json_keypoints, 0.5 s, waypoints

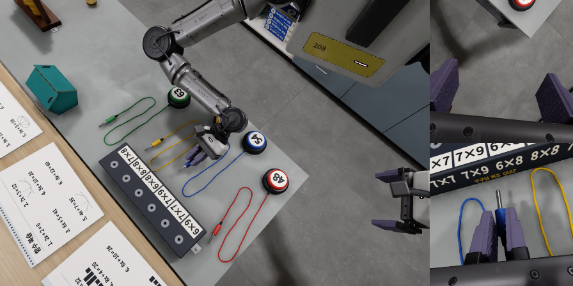R 467 -267 64, 74 -39 -54, -47 -88 0, 13. L 454 170 291, -5 -31 -95, -99 -11 8, 94. Base. Camera 728 -180 775, -43 -6 -90, -40 91 13
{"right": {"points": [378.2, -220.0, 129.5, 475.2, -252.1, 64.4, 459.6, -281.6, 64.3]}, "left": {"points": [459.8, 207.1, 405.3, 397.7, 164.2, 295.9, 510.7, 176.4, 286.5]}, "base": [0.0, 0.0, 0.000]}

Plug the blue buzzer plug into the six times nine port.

{"right": {"points": [456.9, -221.7, 254.7, 520.7, -244.6, 155.2, 507.0, -258.7, 151.7]}, "left": {"points": [460.2, 206.7, 405.3, 398.1, 163.8, 296.0, 511.1, 176.1, 286.5]}, "base": [0.1, 0.3, 0.000]}
